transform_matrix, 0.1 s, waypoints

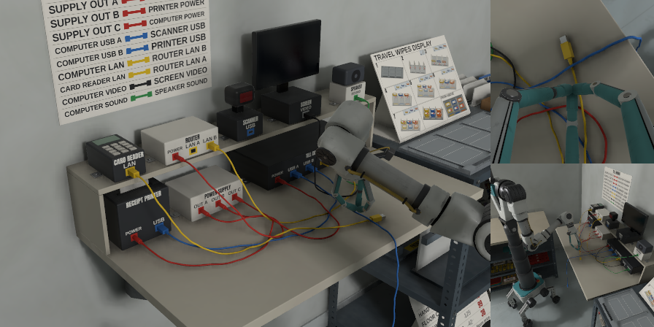R 355 -426 915, -2 -44 -90, 6 90 -44, 0, tips 0 -6 200, 5 3 201, -5 3 200. Base. Camera 125 842 1621, 35 -84 -42, -93 -38 -1
matrix: -0.998 0.064 -0.020 0.355 0.066 0.896 -0.440 -0.426 -0.010 -0.440 -0.898 0.915; gripper: 0.000; thumb: 0.000 -0.006 0.200; index: 0.005 0.003 0.201; middle: -0.005 0.003 0.200
base: 0.000 0.000 0.000

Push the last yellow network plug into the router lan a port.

matrix: -0.975 0.201 -0.091 0.338 0.221 0.890 -0.398 -0.441 0.001 -0.408 -0.913 0.897; gripper: 0.001; thumb: 0.000 -0.001 0.198; index: -0.003 -0.001 0.197; middle: 0.003 -0.002 0.198
base: 0.001 0.000 0.000
